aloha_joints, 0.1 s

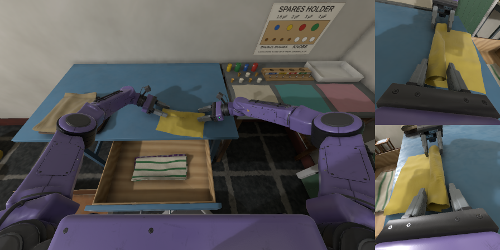R joints 88 36 59 74 15 -47 84, 595 -71 822, 12 88 -45, 99 -13 0, 52. L joints 81 22 60 36 27 -92 95, 621 119 821, -13 -88 -45, -99 14 0, 46. Torso joints 695. Base. Head 0 55. Camera 122 0 1400, 57 0 -82, 0 -100 0
[1.414, 0.385, 1.043, 0.624, 0.476, -1.600, 1.654, 0.49, 1.539, 0.633, 1.024, 1.285, 0.262, -0.828, 1.470, 0.56, 0.695, 0.000, 0.000, 0.000, 0.000, 0.960]

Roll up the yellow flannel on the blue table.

[1.407, 0.372, 1.046, 0.598, 0.482, -1.616, 1.661, 0.45, 1.538, 0.631, 1.025, 1.281, 0.263, -0.831, 1.470, 0.53, 0.695, 0.000, 0.000, 0.000, 0.000, 0.959]
